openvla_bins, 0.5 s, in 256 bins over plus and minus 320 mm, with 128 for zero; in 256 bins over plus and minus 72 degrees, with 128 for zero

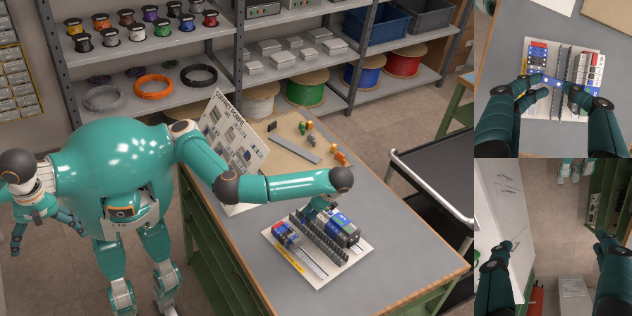R -437 189 1013, -2 74 67, 89 -29 35, 126, tips 0 -75 146, 12 74 147, -12 74 147. L 237 172 1376, -18 49 85, 74 -50 44, 23, tips 0 21 145, 12 -24 147, -12 -14 144. Base. Camera 1215, 2 -74 -67

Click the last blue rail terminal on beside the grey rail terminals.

128 128 128 128 128 128 255 128 128 128 128 128 128 128 128 128 122 162 138 128 117 118 16 128 128 128 128 128 128 128 128 128 128 128 128
